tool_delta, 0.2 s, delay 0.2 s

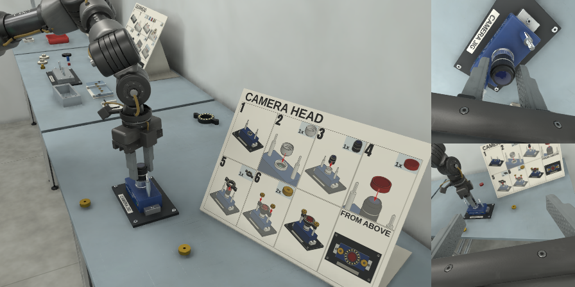R -317 241 428, 70 30 65, 67 6 -74, 110. L -174 506 857, 0 100 0, 61 0 79, 38. Camera 1414, 0 45 89, 100 0 0

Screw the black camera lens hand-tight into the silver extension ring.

R500500500500500500500 L500500500500500518462
